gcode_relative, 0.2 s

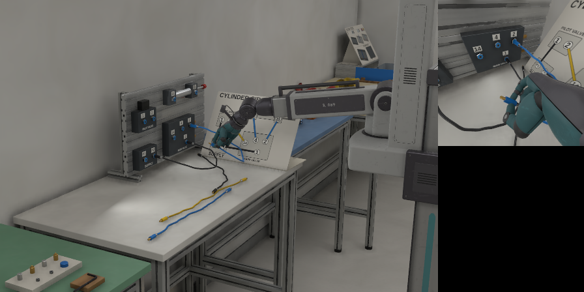R 695 116 99, 31 47 -83, 65 -74 -18, 0, tips 17 38 103, 20 58 104, 7 33 70, -8 29 64, -17 31 56. Base. Camera -469 2328 809, 44 -86 -27, -89 -46 0

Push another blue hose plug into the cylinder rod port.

G91 G1 X15.1 Y-35.5 Z28.4 A-1.8 B2.0 C-5.9 S0.5
